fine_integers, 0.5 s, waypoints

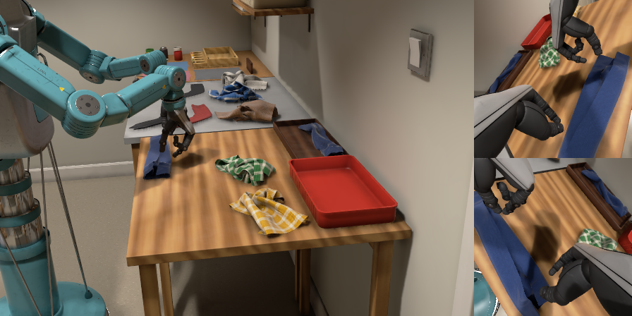R 485 -123 64, -52 -3 -85, 84 16 -52, 15, tips 15 26 124, 16 68 125, 7 43 74. L 500 50 68, -24 9 -97, -84 48 25, 0, tips 15 -37 125, 17 -51 125, 6 -44 74. Base. Camera 414 -1583 603, 17 92 -37, 98 -19 -3
48482,-12339,6445,-17403,-20603,5289,1455,1538,2583,12443,1572,6751,12539,657,4324,7403,49968,4958,6849,14920,-25567,-2936,0,1520,-3686,12457,1663,-5122,12550,627,-4354,7381,0,0,0

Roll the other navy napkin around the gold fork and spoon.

47215,-13304,6191,-16722,-20703,5238,1436,1538,2524,12430,1539,6788,12572,651,4356,7332,49611,2112,6772,11763,-28733,-736,42,1512,-4406,12299,1709,-4744,12408,627,-4354,7132,-4,-1,1
